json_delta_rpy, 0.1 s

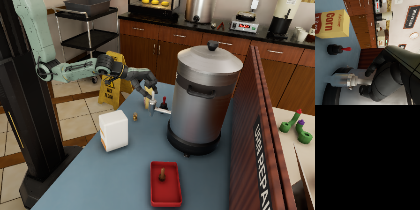R 618 91 195, 74 -10 -66, 27 95 16, 15, tips 19 32 149, 21 80 150, 8 53 90, -13 48 80. Camera 902 -739 726, -24 79 -56, 94 34 7

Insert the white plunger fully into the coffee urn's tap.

{"arm": {"position": {"x": -0.1, "y": 0.0, "z": 10.9}, "rotation": {"roll": 0.1, "pitch": 0.5, "yaw": 0.0}}}
